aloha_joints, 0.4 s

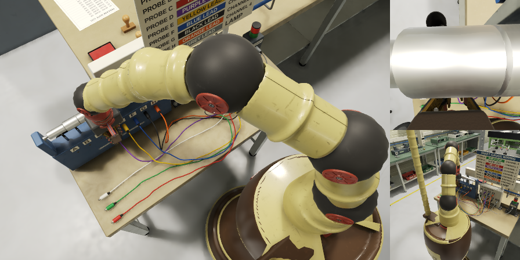R joints -33 27 31 78 -3 41 34, 582 350 123, 6 0 -100, 2 -100 0, 14. Torso joints 258. Camera 146 345 986, 32 -25 -92, -58 -81 2
[-0.578, 0.464, 0.549, 1.356, -0.049, 0.711, 0.598, 0.11, 0.258]

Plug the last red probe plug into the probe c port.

[-0.580, 0.459, 0.545, 1.357, -0.048, 0.721, 0.599, 0.20, 0.258]
